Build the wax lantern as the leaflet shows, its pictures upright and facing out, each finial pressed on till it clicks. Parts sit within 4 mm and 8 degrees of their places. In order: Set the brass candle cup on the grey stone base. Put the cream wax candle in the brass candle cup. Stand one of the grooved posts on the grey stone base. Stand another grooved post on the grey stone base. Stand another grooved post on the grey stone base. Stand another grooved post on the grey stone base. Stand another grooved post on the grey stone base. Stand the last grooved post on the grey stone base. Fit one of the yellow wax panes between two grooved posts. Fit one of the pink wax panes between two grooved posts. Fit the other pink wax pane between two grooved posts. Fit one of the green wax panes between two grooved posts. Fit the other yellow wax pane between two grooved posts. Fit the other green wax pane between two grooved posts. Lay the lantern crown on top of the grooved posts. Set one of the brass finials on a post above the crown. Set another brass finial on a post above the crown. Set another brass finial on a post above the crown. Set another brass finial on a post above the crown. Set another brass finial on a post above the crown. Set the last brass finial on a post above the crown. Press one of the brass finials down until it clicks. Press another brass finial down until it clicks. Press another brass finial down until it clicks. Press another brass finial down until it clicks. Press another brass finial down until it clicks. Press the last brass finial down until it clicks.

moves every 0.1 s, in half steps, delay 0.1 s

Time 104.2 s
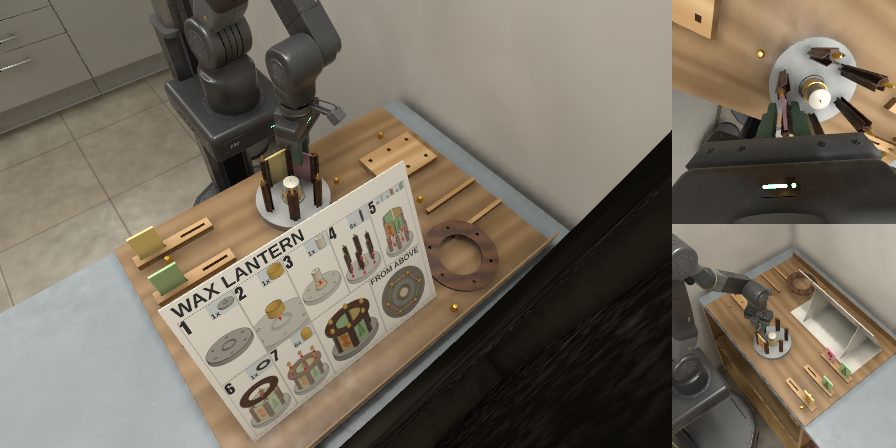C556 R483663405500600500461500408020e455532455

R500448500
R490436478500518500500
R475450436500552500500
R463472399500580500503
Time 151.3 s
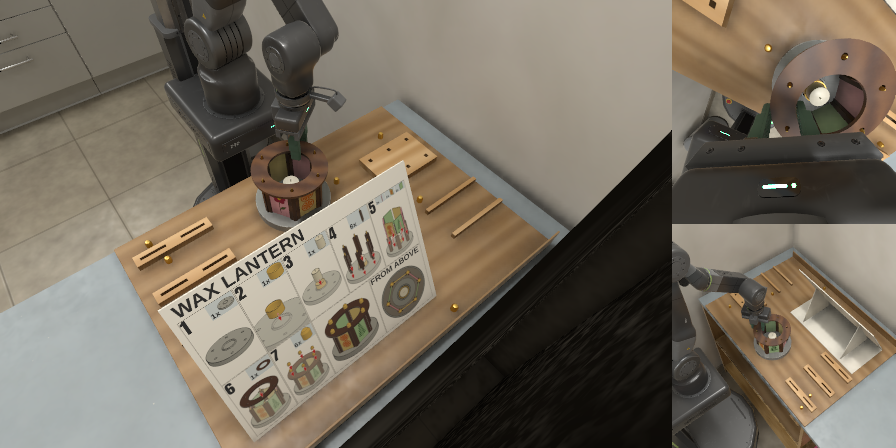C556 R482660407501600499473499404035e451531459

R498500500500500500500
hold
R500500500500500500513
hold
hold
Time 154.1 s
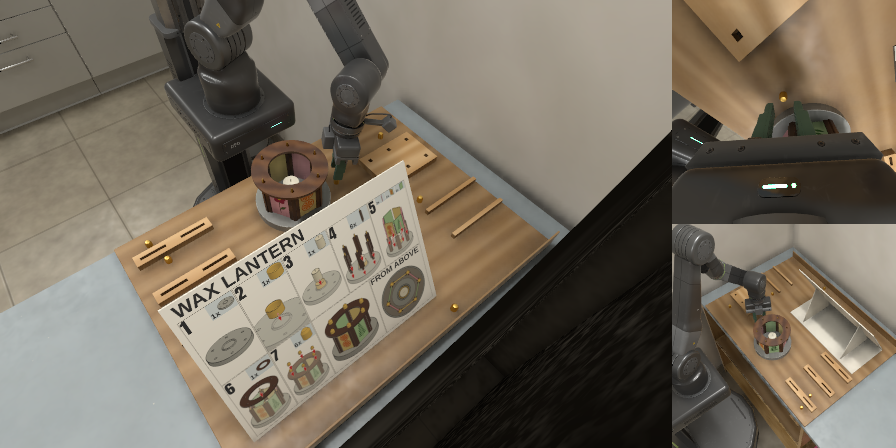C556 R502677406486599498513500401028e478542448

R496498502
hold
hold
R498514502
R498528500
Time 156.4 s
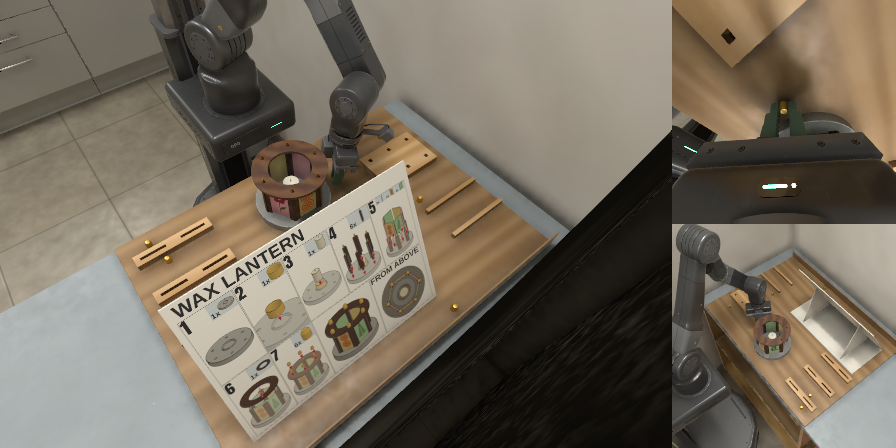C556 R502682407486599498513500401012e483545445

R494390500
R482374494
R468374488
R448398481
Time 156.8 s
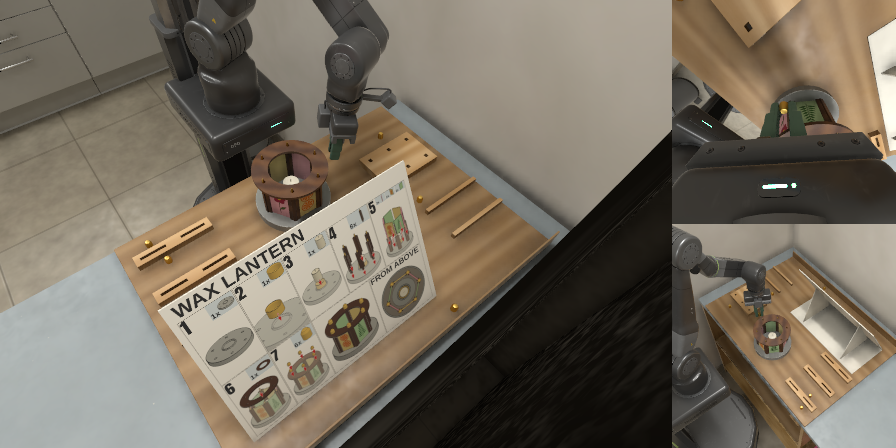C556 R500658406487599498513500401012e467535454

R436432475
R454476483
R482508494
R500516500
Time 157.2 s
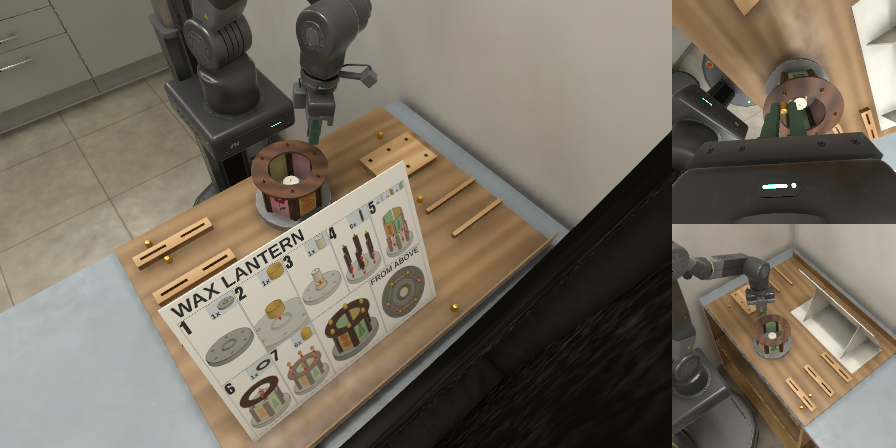C556 R490647402487599498513500401012e453531460

hold
R500500500
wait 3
R500500500
hold
R500500500
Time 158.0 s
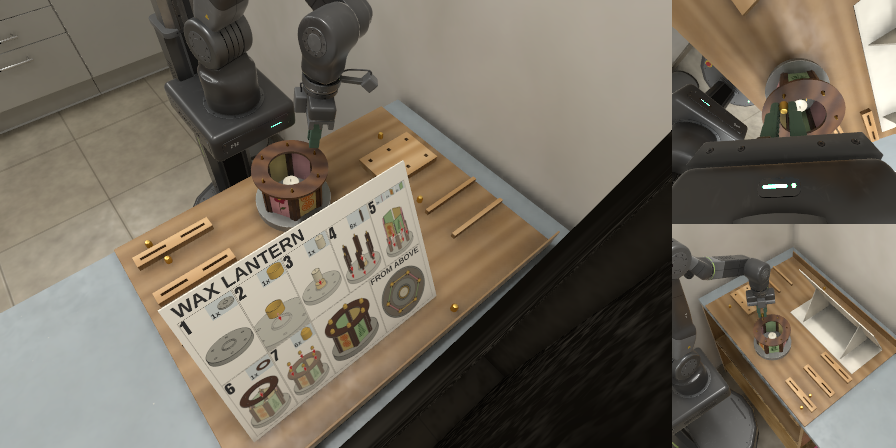C556 R490648402486599498513500401012e455531459

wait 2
R498514500
R498526500
R498526500
R498518500
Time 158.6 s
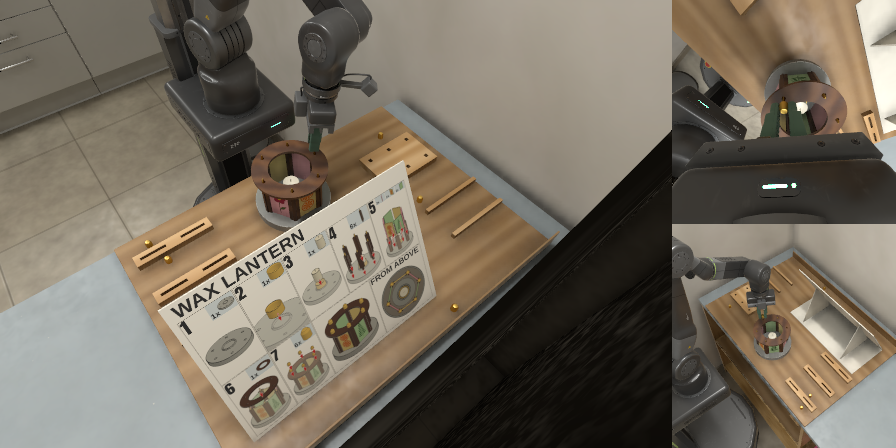C556 R490651402486599498513500401012e456532458

R498514502
R498514502
hold
R498502500
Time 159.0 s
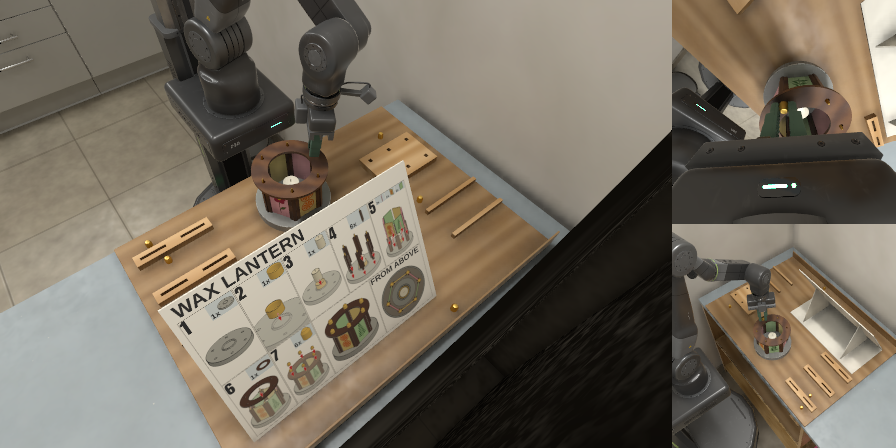C556 R490655402486599498513500401012e458533456

hold
hold
R500502502500500500512
hold
hold
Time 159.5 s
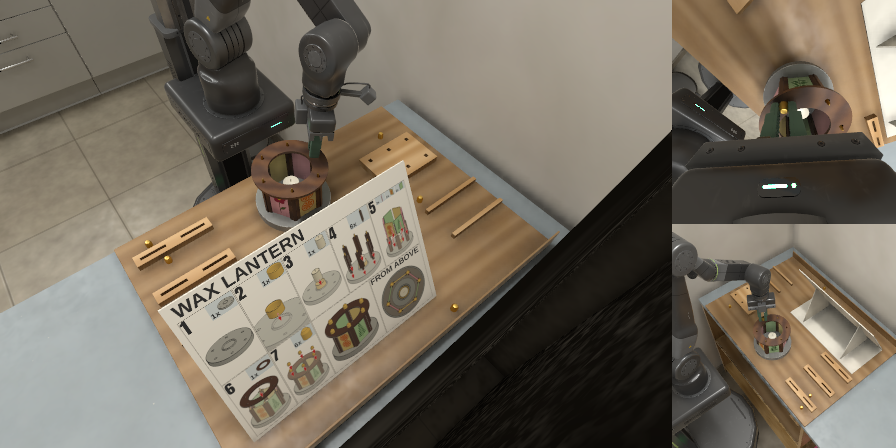C556 R490655402486599498513500401012e459533456

R498502500
hold
hold
R500496502
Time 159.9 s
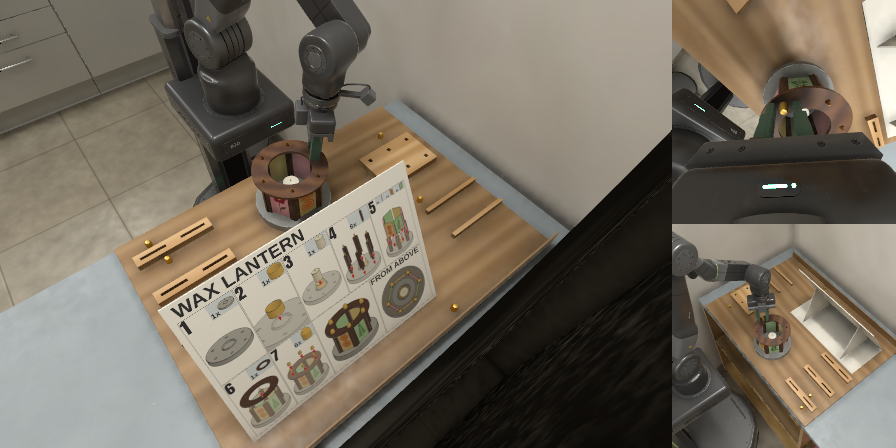C556 R490656402486599498513500401024e459533456

R500478502
R506464500500502500500
R542482493498512496500
R586514487498522494504
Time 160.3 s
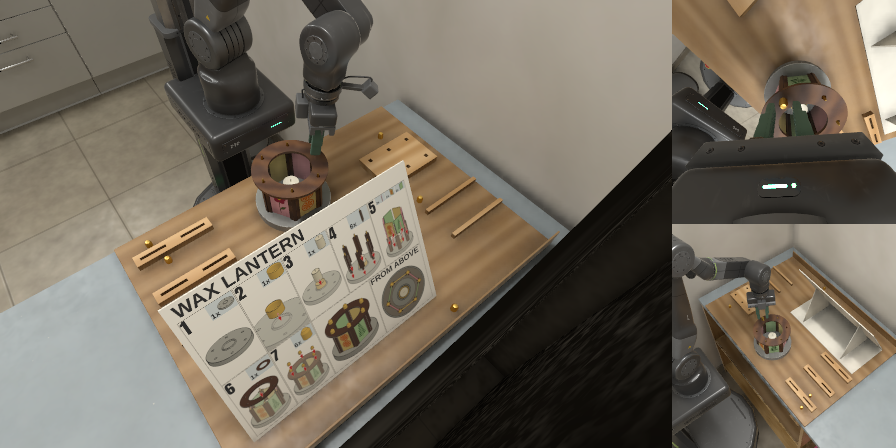C556 R491651401487599498511500401024e457532458

R614538484498526492500
R620546484498528492500
R620546484500530492500
R620546482500530490500
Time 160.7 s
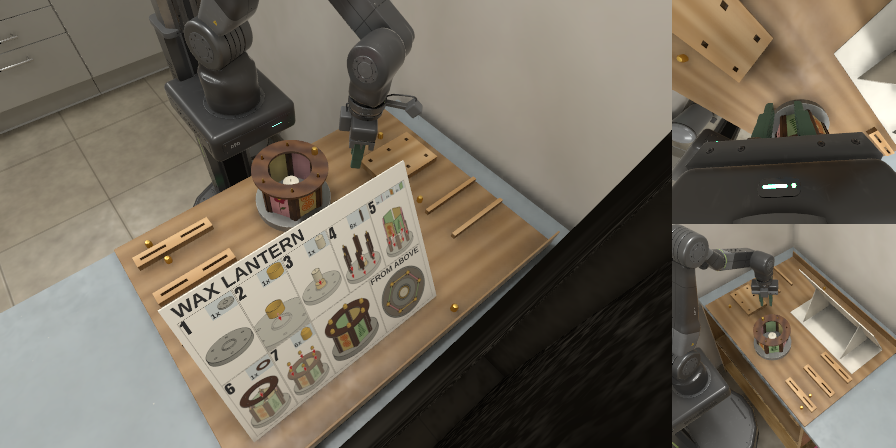C556 R515659398491600499491498400028e471538451

R620546482500530490500
R618544484500530490500
R606544486500528492500
R588542489500524492500
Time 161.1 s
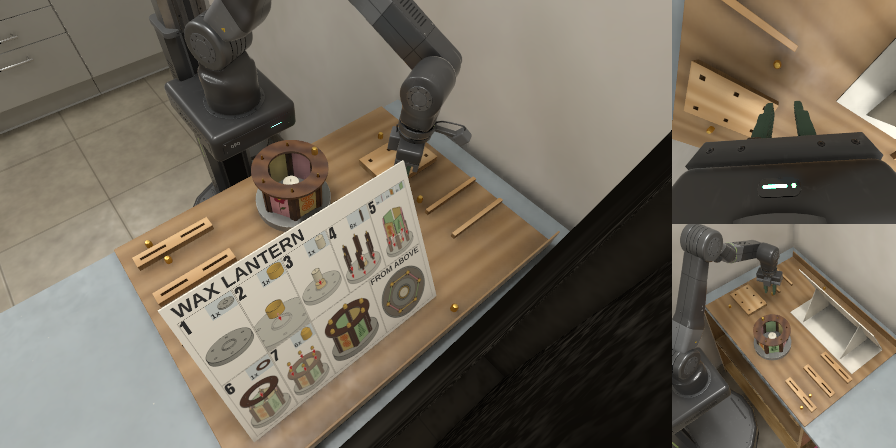C556 R541669394497600500469499405028e489549444

R552538491
R516530498
R498516500
hold
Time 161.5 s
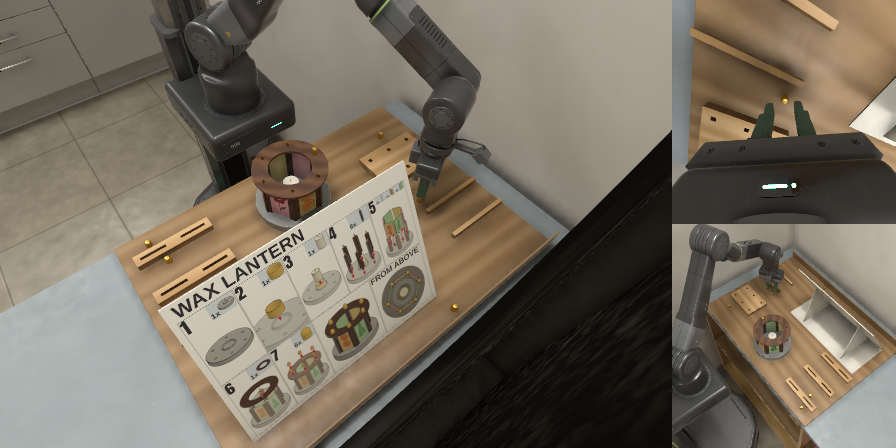C556 R551677393500600500462500408028e498558441

R498500500
hold
R498500500
R498512500498502500500
R496526500
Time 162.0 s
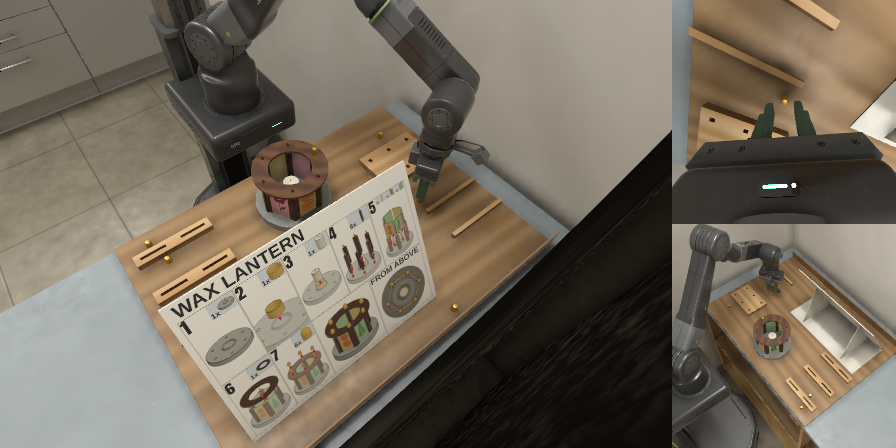C556 R551677393500600500462500408028e499558440

R498534500
R498530498
R498520500500500498500
R498512502
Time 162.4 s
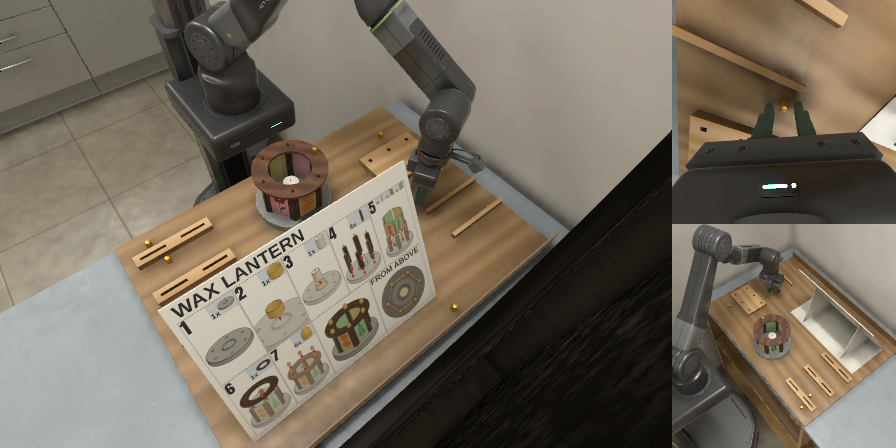C556 R551684393500600500461499408028e501561439

R498504500
R498500500
R498498500500500500480
hold
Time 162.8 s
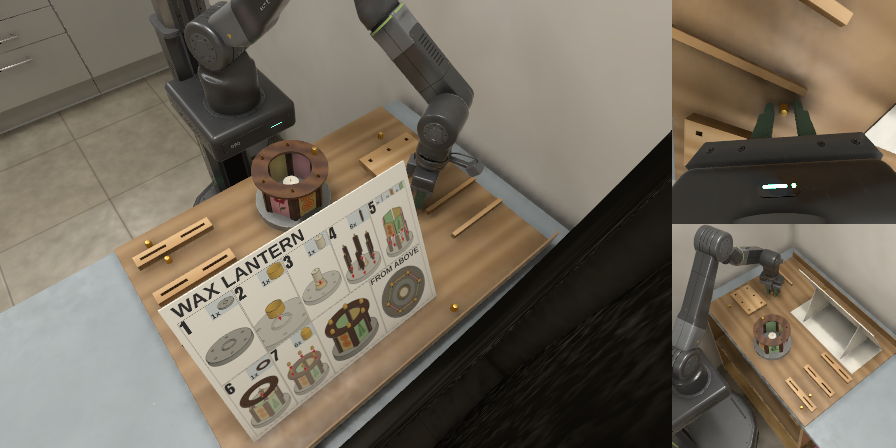C556 R551685393500600500461500408028e502562439

hold
hold
hold
hold
R498498500500500500495
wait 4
R496498502
hold
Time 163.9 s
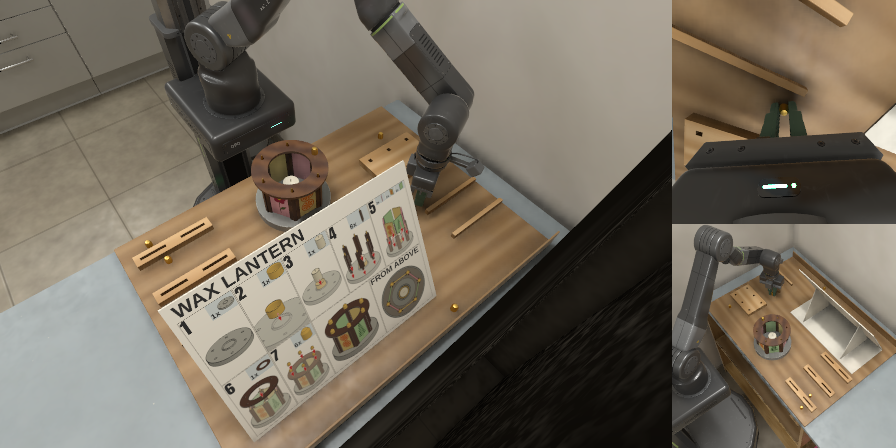C556 R551685393500600500461500408013e502562438

hold
hold
R498476500
R490454500
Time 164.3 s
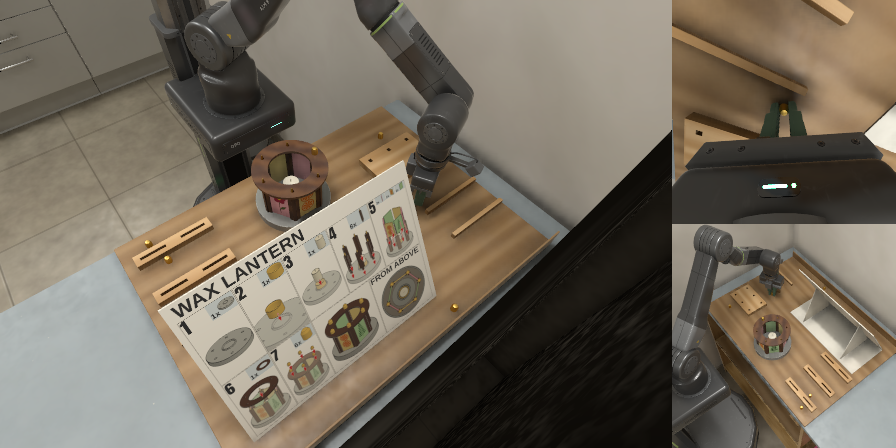C556 R550685393500600500461500408013e502562439

R456438497
R418434491
R394430488
R384432488
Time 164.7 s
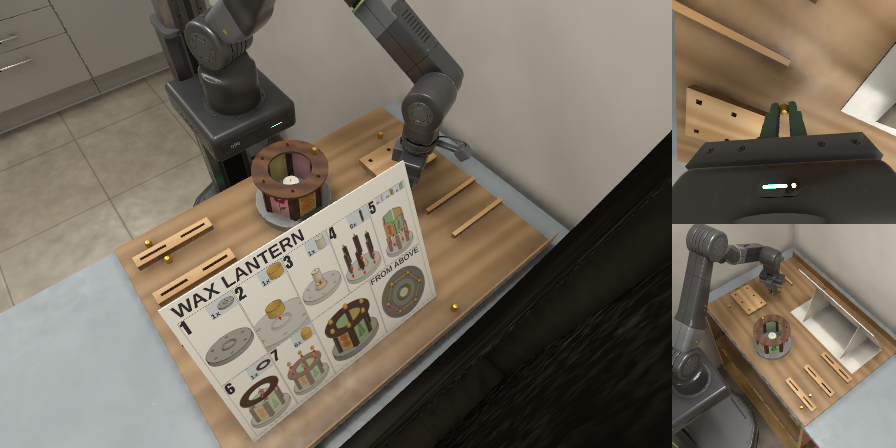C556 R539672391501600500461500408013e492553441

R382432488
R382432486
R382432486
R384432488
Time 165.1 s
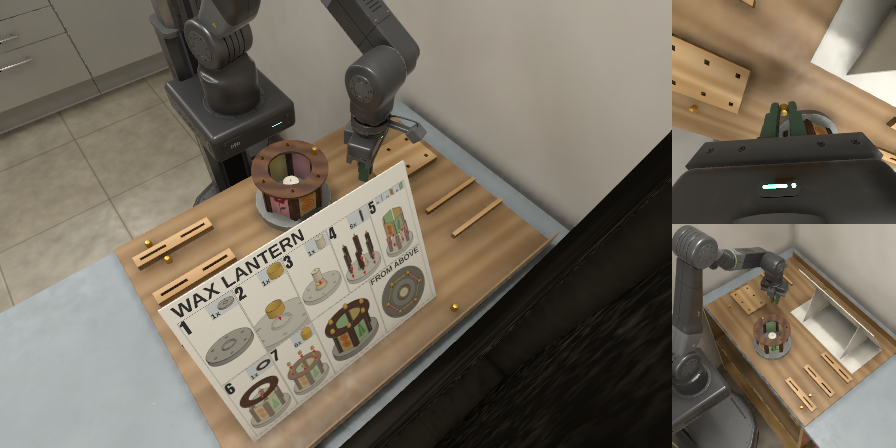C556 R514657388501600500461500408013e473541445

R392442490
R410456491
R446486495
R482510498
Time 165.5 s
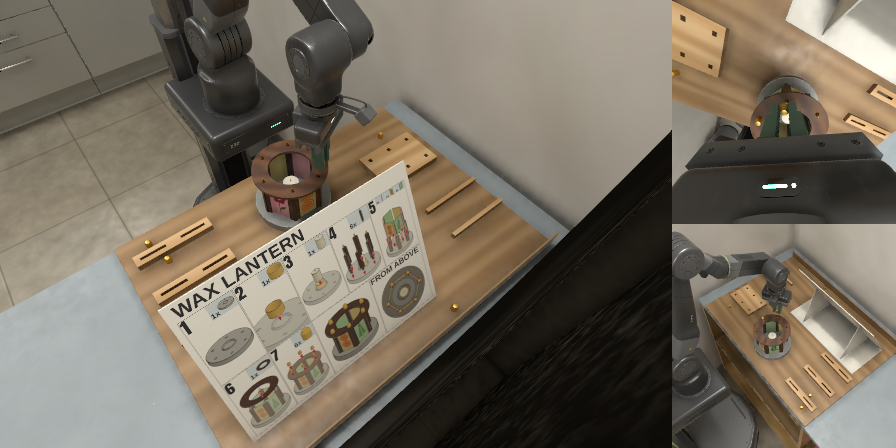C556 R492647386501600500461500408013e456533451

R498516500
hold
hold
hold
R500510502
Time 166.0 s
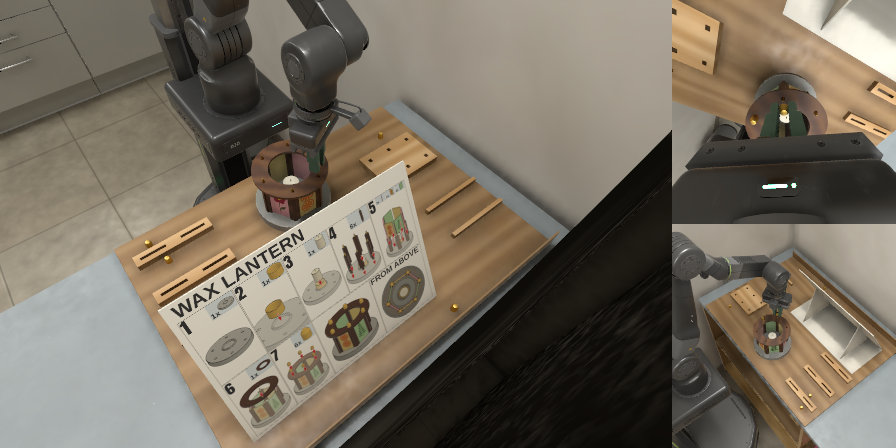C556 R492649386500600500461500408013e457534450

R502522502
R502524500
R500518500
R498514502
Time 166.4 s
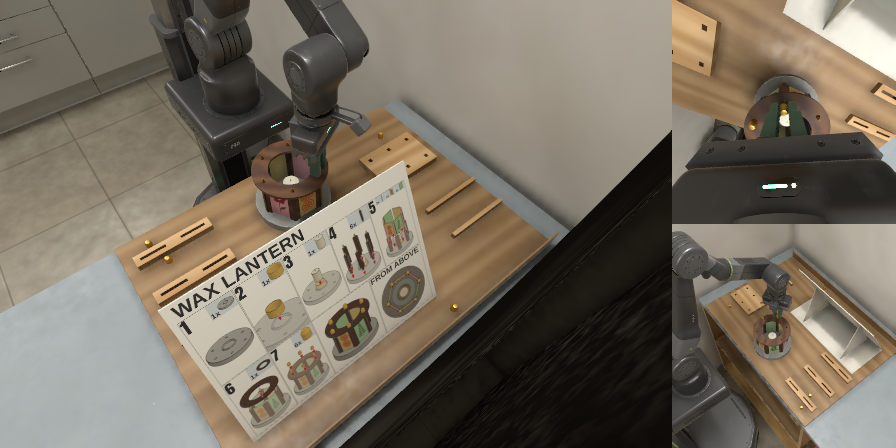C556 R493653386500600500461500408013e458535448

R498514502
hold
hold
hold
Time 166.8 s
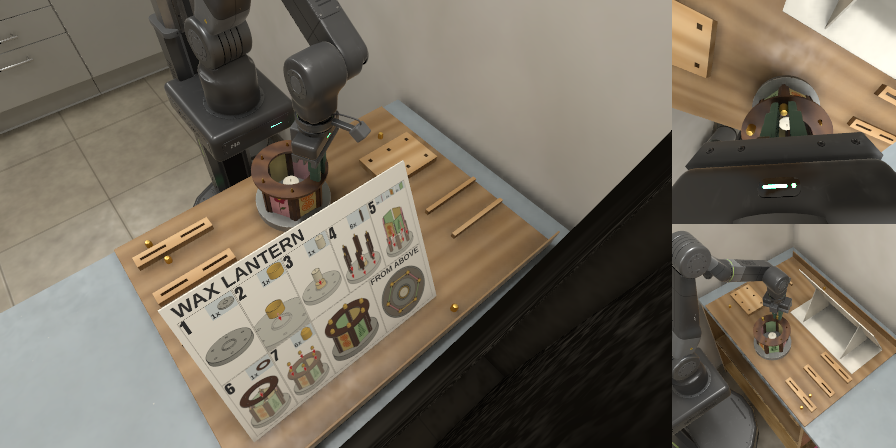C556 R492655386500600500461500408013e460535447

R500500502500500500512
hold
hold
R498498500
R498494500
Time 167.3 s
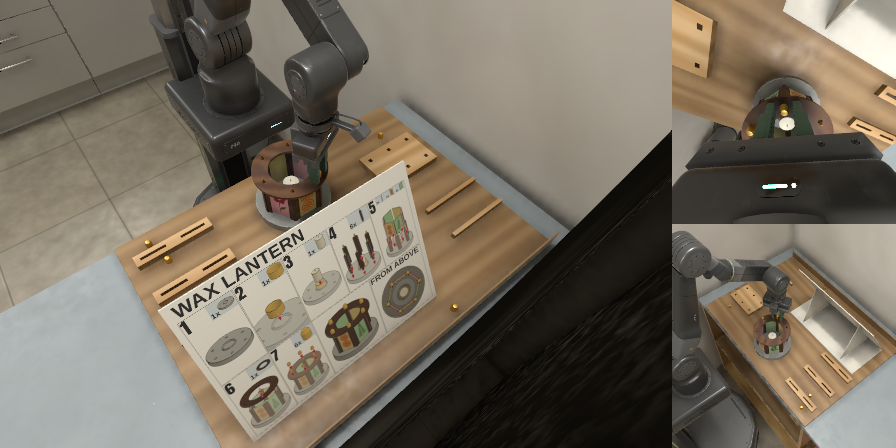C556 R493656386500600500461500408025e460535447

R498476502
R492460500
R460464485500508500500
R424480467500516500503
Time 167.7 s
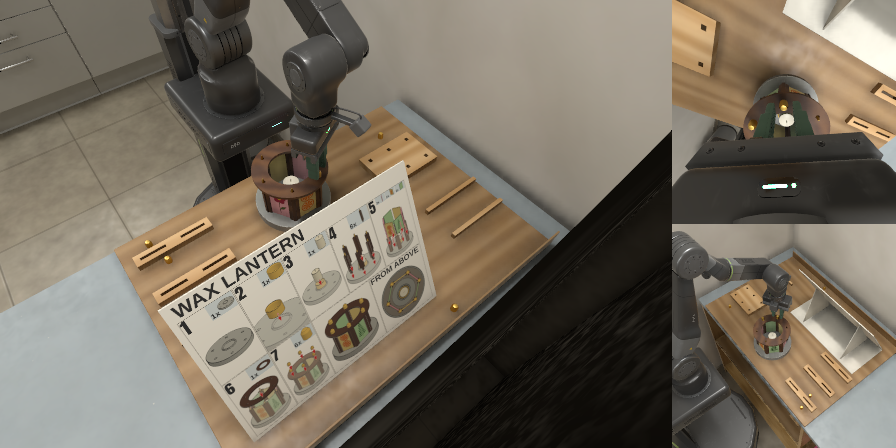C556 R492651386500600500461500408025e458534449

R397500456500520500500
R385516452500522500500
R379522452500522500500
R379524450500522500500
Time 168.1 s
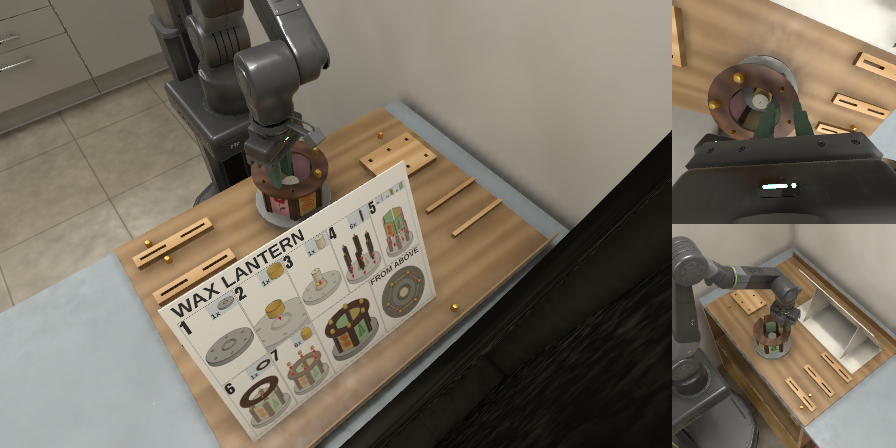C556 R472650377501600500449500414028e451534446

R379524450498522502500
R379524450498524502500
R379524450500524502500
R381526450500522502500
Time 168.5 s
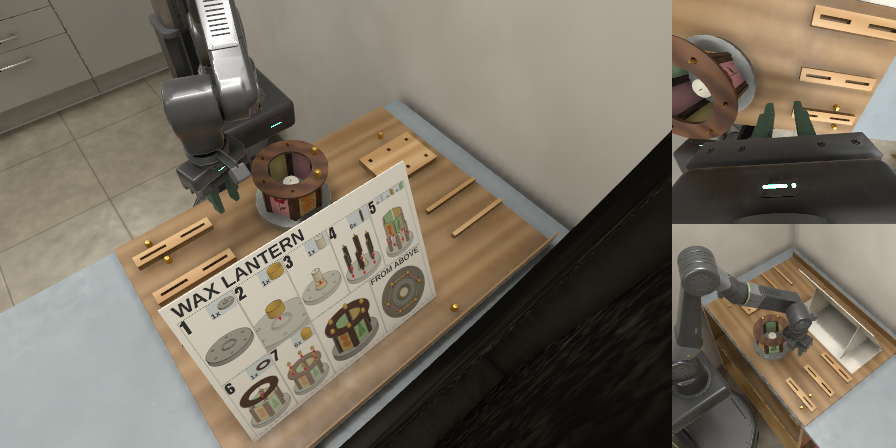C556 R446655366501600500435500424028e444536436

R383530450498522502500
R389540454498522502500
R417562465500516502500
R452580481500508502500
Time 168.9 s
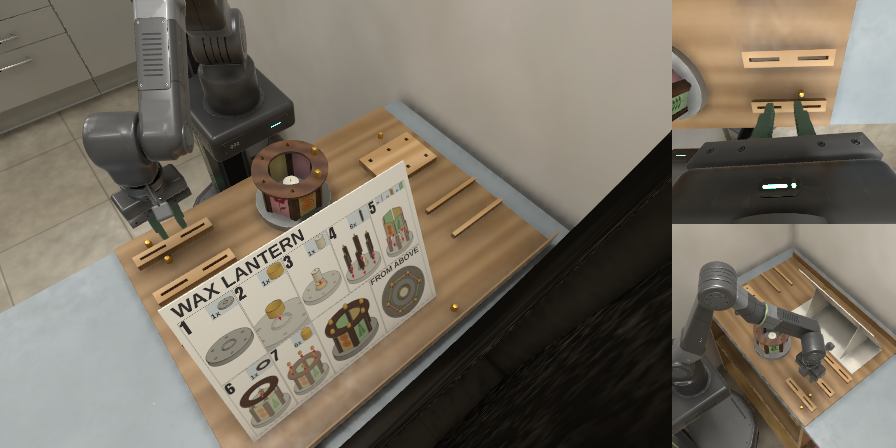C556 R421662355501600500423500436028e435542423

R482568492
R496542500498502500500
R502518502
hold
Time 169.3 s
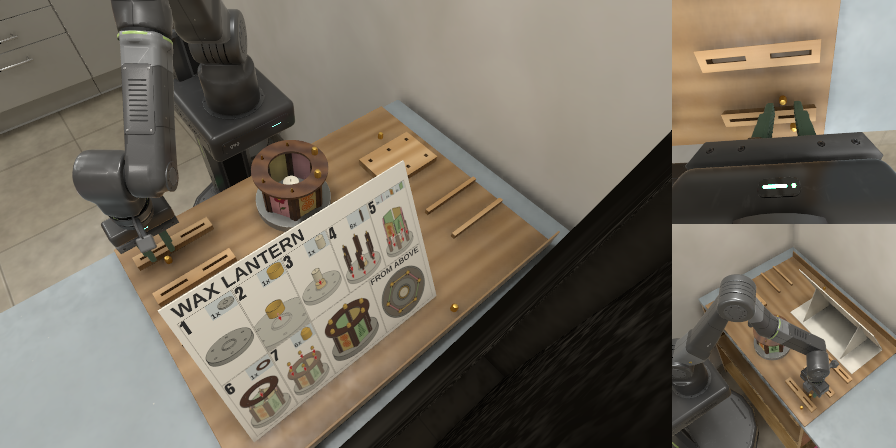C556 R415676352500600500421500439028e432549412

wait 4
R502498502
hold
R502498504
hold
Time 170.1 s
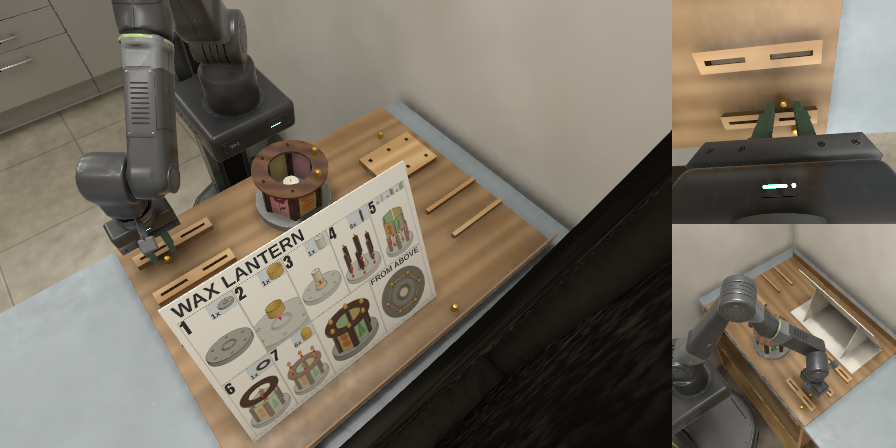C556 R415677352500600500420500439028e432549412

hold
R502512502
R502528502500500502500
R500534502
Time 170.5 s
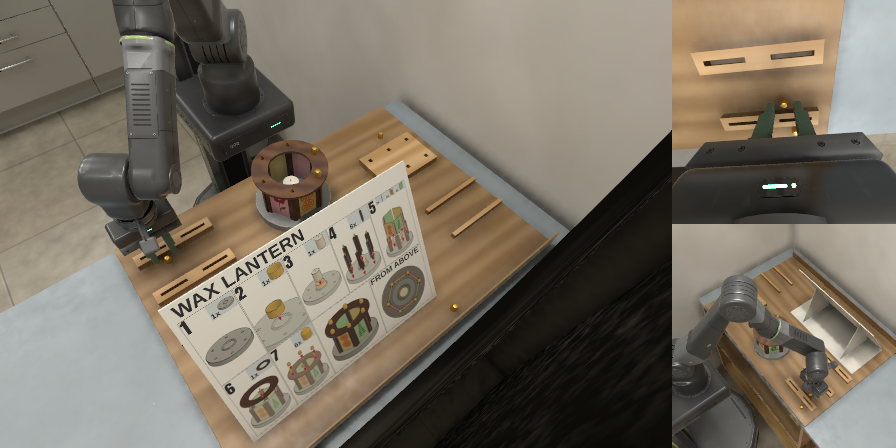C556 R415680352500600500420500439028e432551410

R500530502
R500522504
R502512504
R500504504
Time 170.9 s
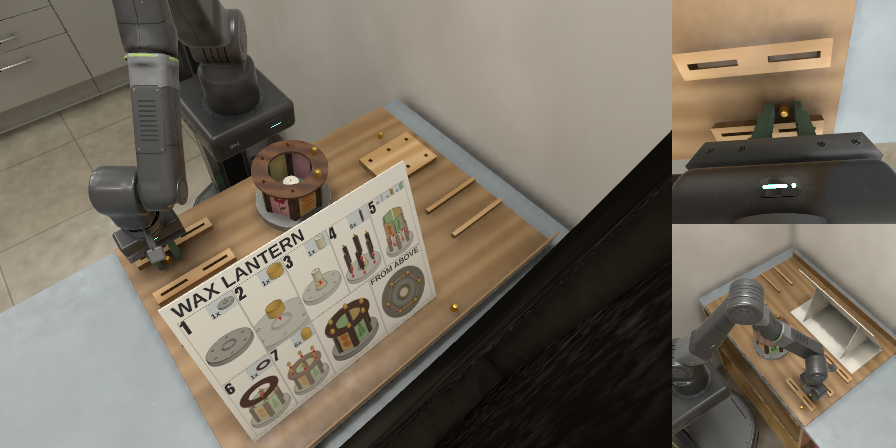C556 R415685352499600500420500439028e432553407

R500500502
hold
R500498502500500500480
hold
hold
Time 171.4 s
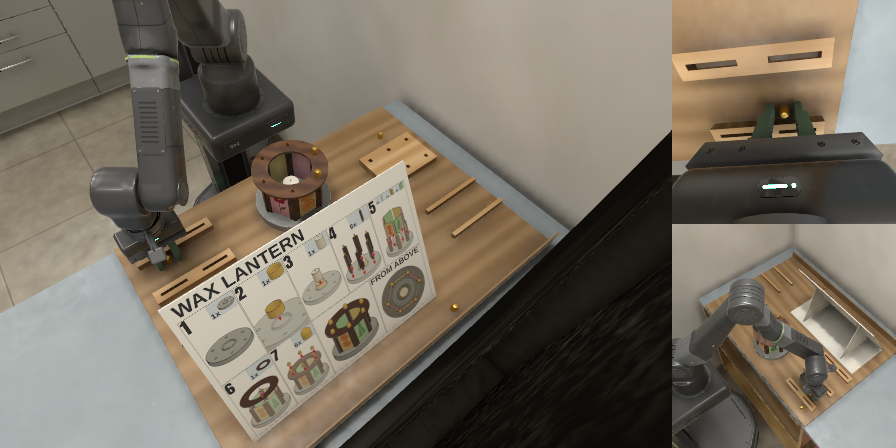C556 R415685352499600500420500439028e432553407

hold
hold
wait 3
R500476502
R506454506
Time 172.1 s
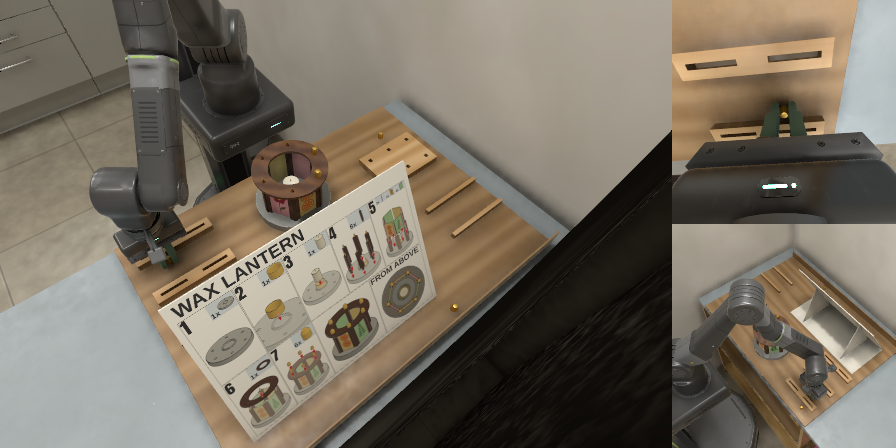C556 R415685352499600500420500439012e432553407

R536438523
R571434543
R593432555
R599432559
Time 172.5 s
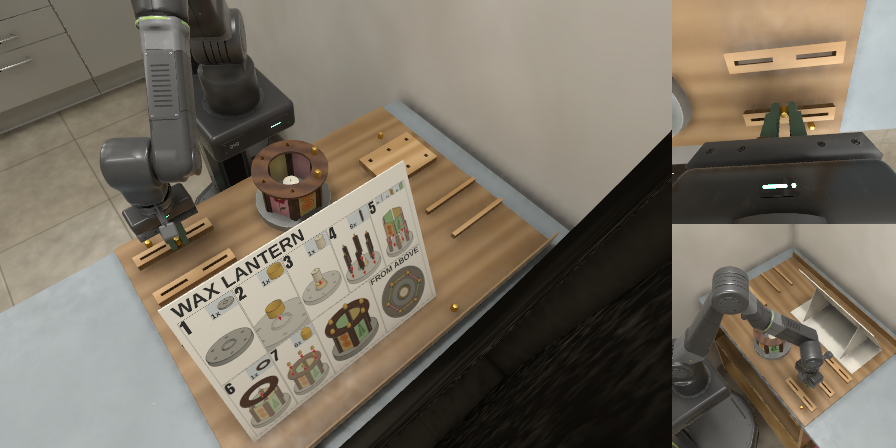C556 R425672358499600500420499439012e436546417

R601432559
R601430559
R601430561
R601432561
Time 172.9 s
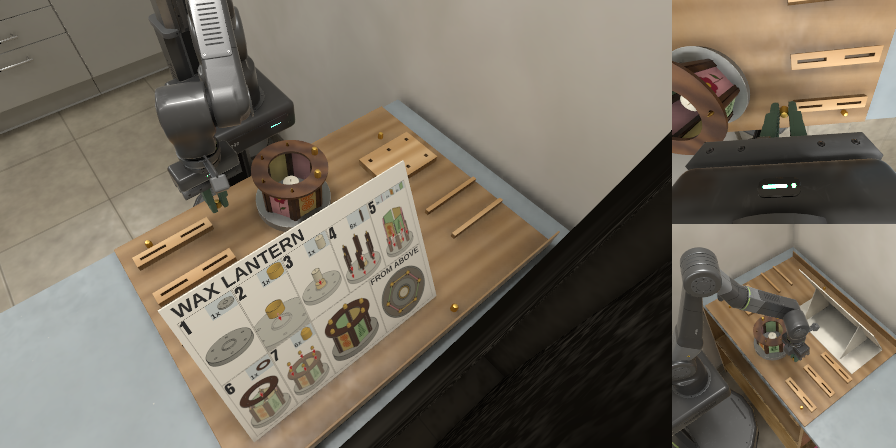C556 R450655372499600500420499439012e445534441

R593442555
R579456545
R546486527
R516512510
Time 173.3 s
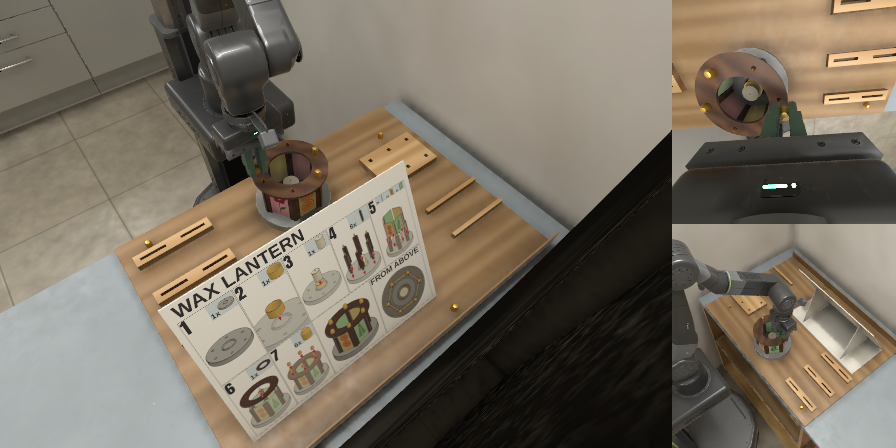C556 R465646381499600500421499439012e446531451

R502516500
hold
hold
hold
hold
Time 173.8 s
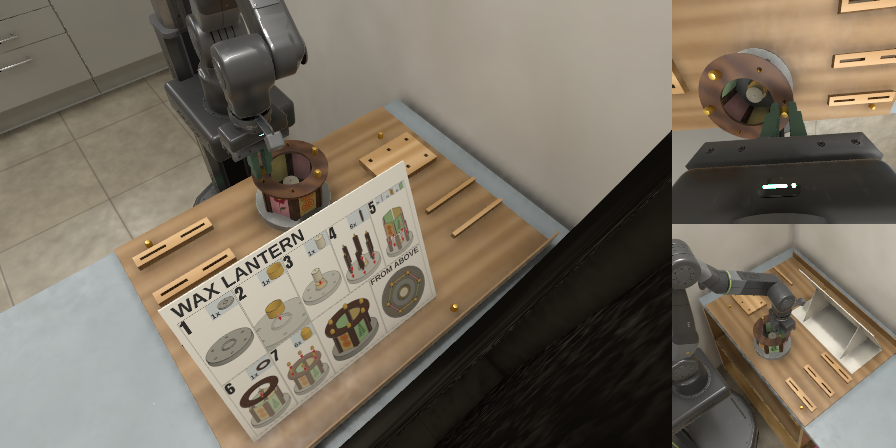C556 R466649382499600500420500439012e447532451

hold
R498500500
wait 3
R500512502
R500524502
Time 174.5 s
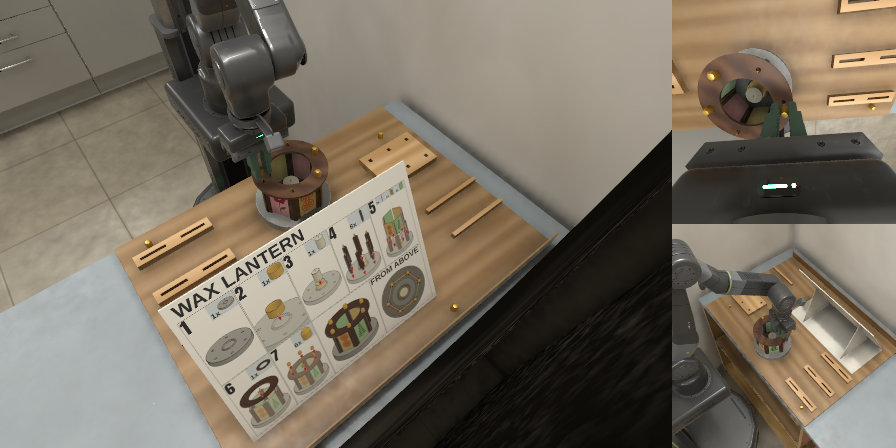C556 R466649381499600500420500439012e448532450

R500524502
R500518502
R498516502
R498514502
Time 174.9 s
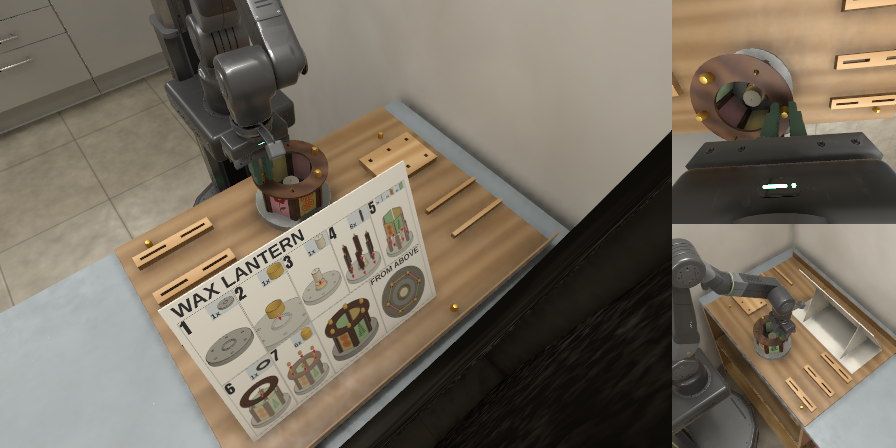C556 R466654381499600500420500439012e449533448

hold
hold
hold
R500502500500500500512
hold
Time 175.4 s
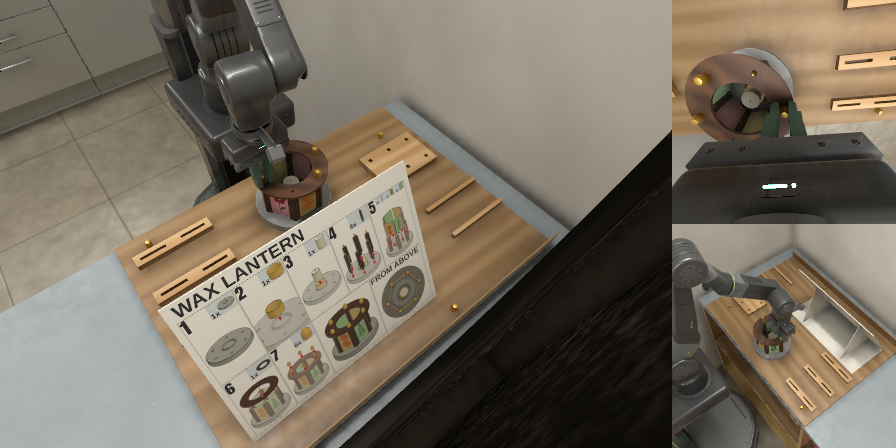C556 R466655381499600500420500439012e449533447

hold
R500500502
R500486502
R500466502
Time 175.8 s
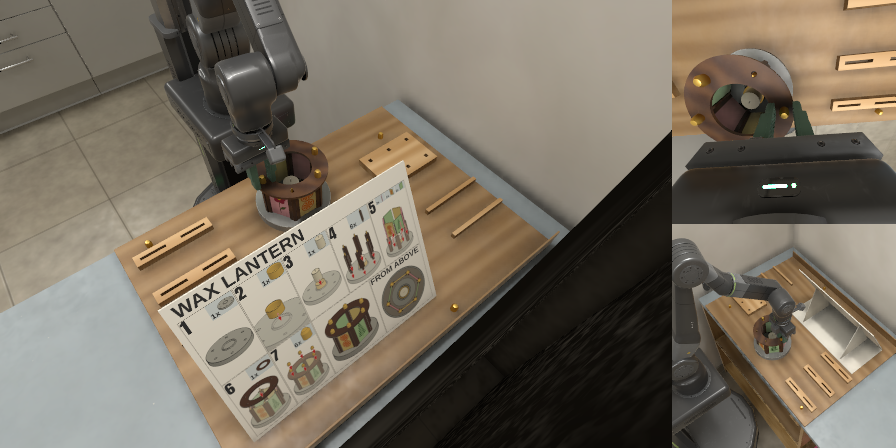C556 R466656381499600500420500439024e449533446

R510444512
R526428528
R549442549500500500504
R573484573
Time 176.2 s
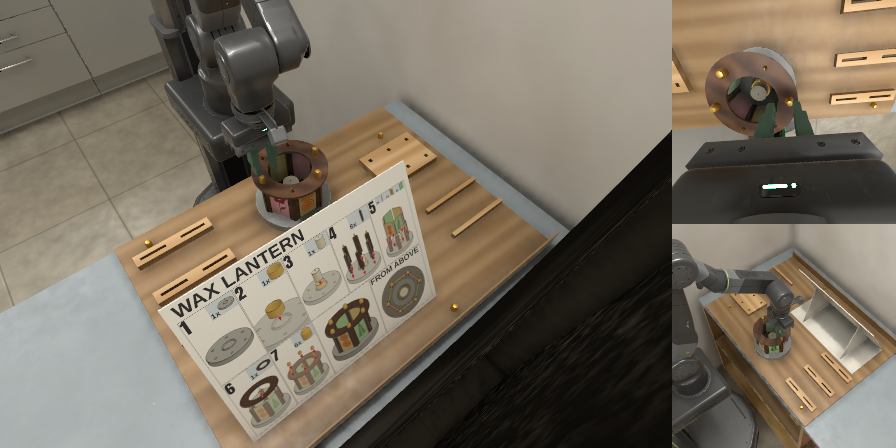C556 R468645384499600500420499439024e446531454

R589520585
R593532589
R591532589
R589532589
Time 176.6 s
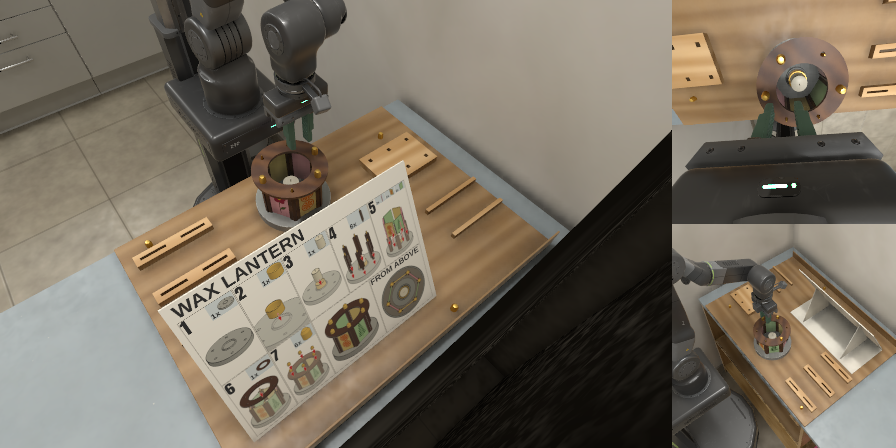C556 R486646401499600500420499439028e448530462

R591532589
R591534589
R591534589
R591532589
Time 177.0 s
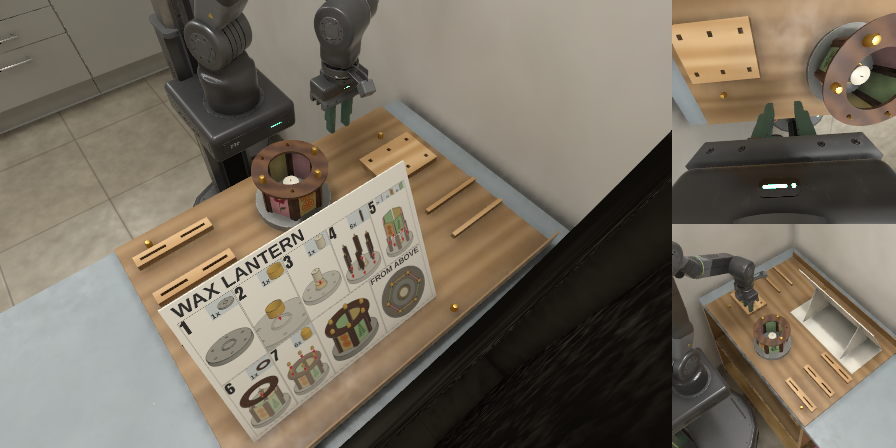C556 R508654422499600500421499439028e459531466

R591536587
R587544585
R573558569
R549578545
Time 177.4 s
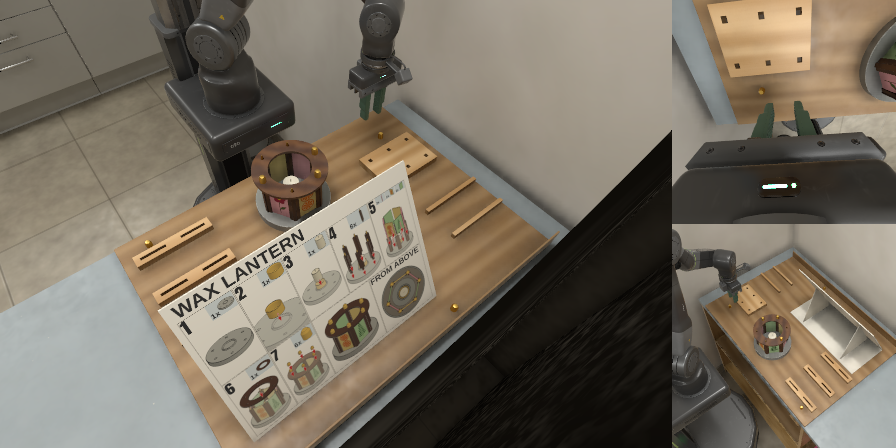C556 R525661438499600499421499439028e470534468

R524578524
R506556508
R498530500
R496512498500500498500
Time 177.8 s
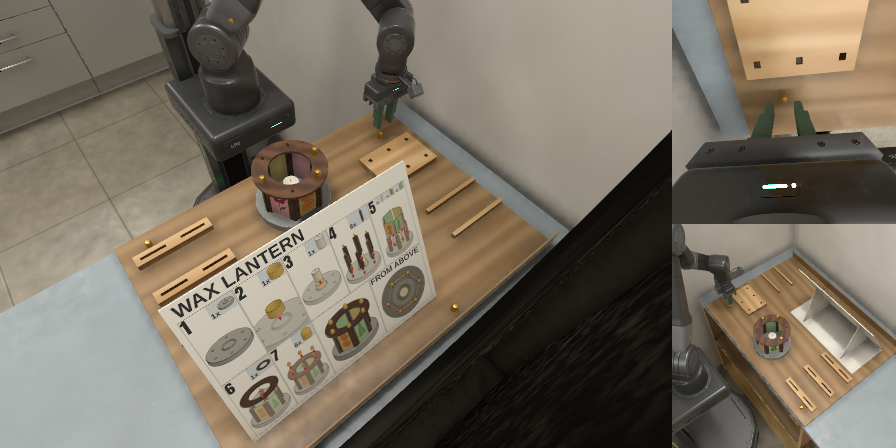C556 R532675445499600500421499439028e484541469

hold
R498498500
hold
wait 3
R496498498
